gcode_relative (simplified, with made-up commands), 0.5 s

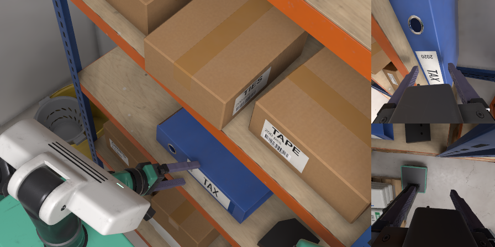R 301 -290 1210, 0 0 -100, 0 -100 0, 80. L 407 81 1014, 84 -27 -47, 44 -15 88, 68. Camera -20 -316 2280, 36 35 -87, 74 -68 3

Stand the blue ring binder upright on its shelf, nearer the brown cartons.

T1 G91 G1 X0.5 Y0.6 Z0.0
T2 G91 G1 X16.0 Y3.3 Z-15.9 A0.0 B0.0 C-6.7 S68.0
